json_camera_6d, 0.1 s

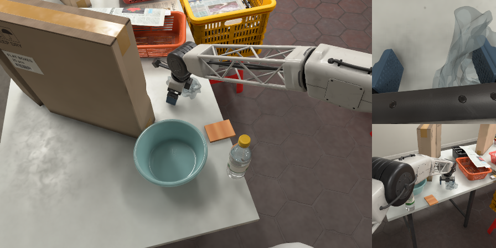R -41 -129 1065, -20 46 87, 30 -81 50, 94. Camera 1597, -4 -54 -84
{"arm": {"position": [-0.041, -0.129, 1.065], "rotation": [-0.932, -0.362, -0.024, 0.303, -0.812, 0.498], "gripper": 0.094}}

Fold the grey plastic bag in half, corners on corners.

{"arm": {"position": [-0.041, -0.133, 1.059], "rotation": [-0.931, -0.363, -0.025, 0.303, -0.812, 0.500], "gripper": 0.094}}
